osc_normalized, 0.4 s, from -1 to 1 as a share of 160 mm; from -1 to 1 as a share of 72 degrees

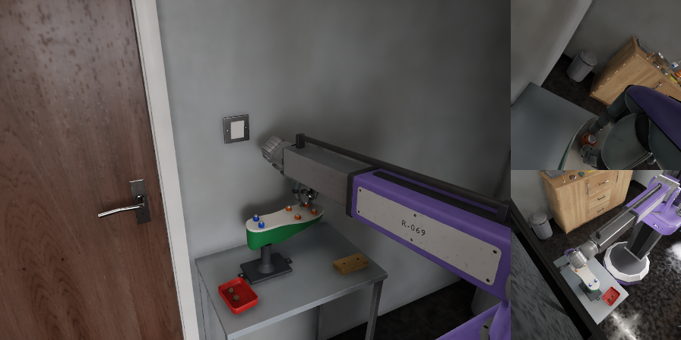R 748 -70 208, 0 0 -100, -26 -96 0, 1, tips 14 32 122, 16 64 122, 7 32 72, -8 29 66, -17 31 57. Base. Camera -52 488 755, 83 -39 -41, -43 -90 -2

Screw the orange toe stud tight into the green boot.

[0.000, 0.000, 0.000, 0.000, 0.000, 0.000, 0.70, -0.002, -0.059, 0.001, 0.000, 0.048, 0.000, 0.000, 0.008, 0.035, -0.006, 0.006, 0.039, -0.003, -0.002, 0.028, 0.000, 0.000, 0.000]
